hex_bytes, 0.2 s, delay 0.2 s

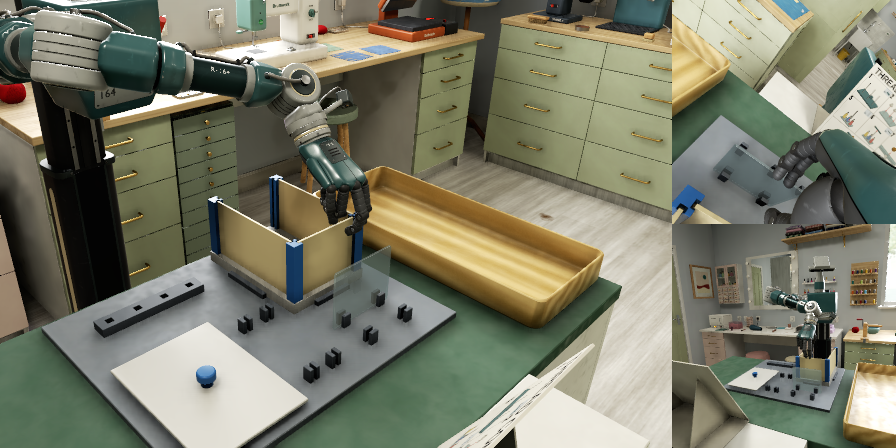R 25 479 898, 0 100 -2, 71 -2 -71, 28, tips 15 26 124, 24 68 125, 7 68 125, -10 40 62, -22 39 56. Base. Camera 650, 1 47 88, 100 -3 0

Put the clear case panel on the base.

80483786C800800800B4A8008008008008008008008008008017FF811800800800800800800
